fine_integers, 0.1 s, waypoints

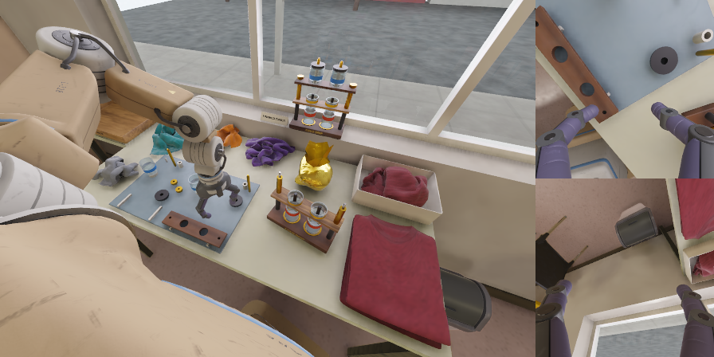R 460 -430 371, 40 -10 -91, 26 97 0, 126, tips 0 -74 146, 0 74 147. L 286 365 107, 2 5 -100, 95 -30 0, 65, tips 0 41 146, 0 -41 147. Base. Head 36 48. Camera 91 46 624, 54 39 -74, 59 -81 0
46030,-43026,37116,3518,26986,-699,12610,0,-7441,14611,0,7367,14672,28590,36537,10667,-25100,-18402,-626,6524,0,4112,14591,0,-4072,14673,0,0,0,6267,8370

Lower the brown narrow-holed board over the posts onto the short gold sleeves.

46030,-43046,37078,3504,27080,-675,12610,0,-7436,14613,0,7360,14675,24049,40783,7495,-22023,-22164,-246,6541,0,4129,14591,0,-4108,14675,-46,16,-5,6145,8374
